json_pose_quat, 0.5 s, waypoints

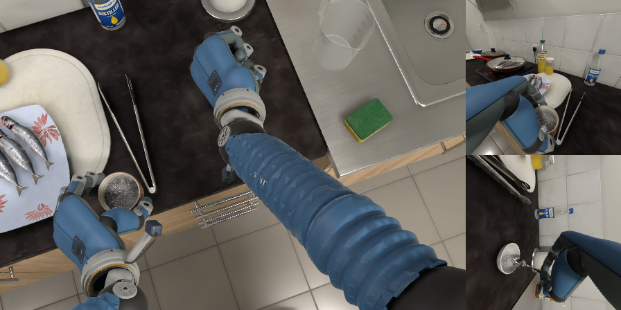R 924 -125 1027, 42 -65 -64, 86 50 5, 0, tips 29 62 176, 34 85 178, 11 70 112, -19 66 99. L 733 221 999, 40 -35 -85, -65 -76 1, 80, tips 26 -20 198, 42 -126 200, 11 -126 200, -19 -68 90. Camera 516 54 1898, 24 -9 -97, -33 -94 1
{"right": {"position": [0.924, -0.125, 1.027], "rotation": [0.381, 0.460, 0.779, -0.191], "gripper": 0.000, "thumb": [0.029, 0.062, 0.176], "index": [0.034, 0.085, 0.178], "middle": [0.011, 0.070, 0.112], "ring": [-0.019, 0.066, 0.099]}, "left": {"position": [0.733, 0.221, 0.999], "rotation": [0.099, 0.903, -0.329, 0.256], "gripper": 0.080, "thumb": [0.026, -0.020, 0.198], "index": [0.042, -0.126, 0.200], "middle": [0.011, -0.126, 0.200], "ring": [-0.019, -0.068, 0.090]}}

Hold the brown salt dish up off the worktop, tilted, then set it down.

{"right": {"position": [0.907, -0.099, 1.043], "rotation": [0.506, 0.414, 0.711, -0.261], "thumb": [0.030, 0.065, 0.175], "index": [0.033, 0.083, 0.177]}, "left": {"position": [0.733, 0.220, 0.999], "gripper": 0.065, "thumb": [0.027, -0.037, 0.196], "index": [0.041, -0.117, 0.199], "middle": [0.011, -0.118, 0.198]}}
